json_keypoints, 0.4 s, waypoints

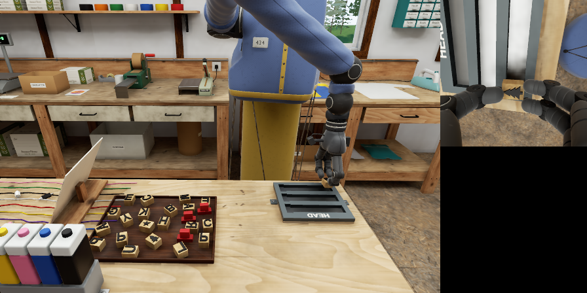R 531 248 52, 12 3 -99, -96 -23 -12, 26, tips 0 -26 159, 15 23 160, -15 23 160. Base. Camera 1360 93 554, -87 -23 -44, -25 97 0
{"arm": {"points": [516.5, 245.1, 170.9, 553.0, 253.8, 54.7, 508.7, 243.0, 49.0], "thumb": [0.0, -25.8, 159.1], "index": [15.2, 22.6, 160.3], "middle": [-15.2, 22.6, 160.5]}, "base": [0.0, 0.0, 0.000]}

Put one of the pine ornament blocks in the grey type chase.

{"arm": {"points": [516.6, 247.0, 161.0, 545.5, 254.1, 43.7, 515.2, 246.6, 40.0], "thumb": [0.0, -20.2, 156.2], "index": [15.2, 17.4, 158.0], "middle": [-15.2, 17.4, 158.3]}, "base": [0.2, 0.3, -0.001]}
